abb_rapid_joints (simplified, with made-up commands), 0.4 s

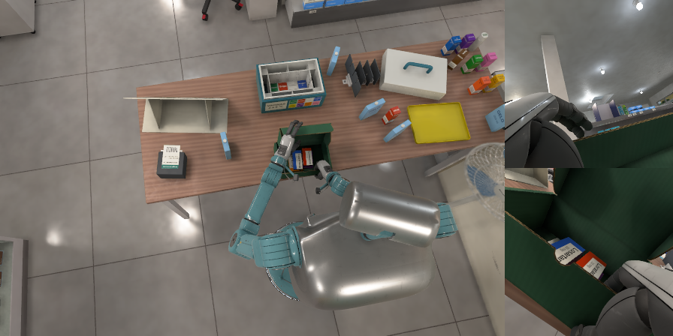R joints 5 16 -48 100 -19 -58 63, 379 -53 796, 9 17 -98, 100 -4 9, 2, tips 15 33 124, 20 47 124, 5 53 123. L joints 10 22 -32 104 20 2 23, 495 37 1036, 59 -68 -43, -56 4 -83, 75, tips 15 -2 125, 21 -92 125, 4 -92 125. Torso joints 402. Base. Camera 4 325 2278, 29 -6 -96, -18 -98 0
T_ROB_R: MoveAbsJ [5.2,15.8,-48.0,100.1,-19.1,-57.5,63.3], v10, fine, tool0;
T_ROB_R: g_MoveTo 2.0;
T_ROB_R: Set_thumb [15.1,33.1,124.1];
T_ROB_R: Set_index [20.1,46.9,124.2];
T_ROB_R: Set_middle [4.8,53.2,122.7];
T_ROB_L: MoveAbsJ [9.7,21.6,-32.3,103.9,19.8,2.2,23.2], v10, fine, tool0;
T_ROB_L: g_MoveTo 74.9;
T_ROB_L: Set_thumb [14.9,-1.8,124.6];
T_ROB_L: Set_index [21.1,-91.8,125.2];
T_ROB_L: Set_middle [4.3,-91.7,125.3];
Set_torso [402.5];
Set_base [0.0,0.0,0.0];

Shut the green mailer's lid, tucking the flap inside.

T_ROB_R: MoveAbsJ [5.0,15.7,-48.1,98.5,-18.8,-56.6,63.8], v20, fine, tool0;
T_ROB_R: g_MoveTo 0.0;
T_ROB_R: Set_thumb [16.1,43.5,121.1];
T_ROB_R: Set_index [19.9,43.0,122.5];
T_ROB_R: Set_middle [4.7,52.7,124.2];
T_ROB_L: MoveAbsJ [6.3,25.1,-30.0,109.8,20.7,0.6,24.0], v80, fine, tool0;
T_ROB_L: g_MoveTo 75.2;
T_ROB_L: Set_thumb [15.0,-1.3,124.5];
T_ROB_L: Set_index [21.1,-92.1,125.1];
T_ROB_L: Set_middle [4.4,-91.9,125.3];
Set_base [0.1,0.0,0.0];
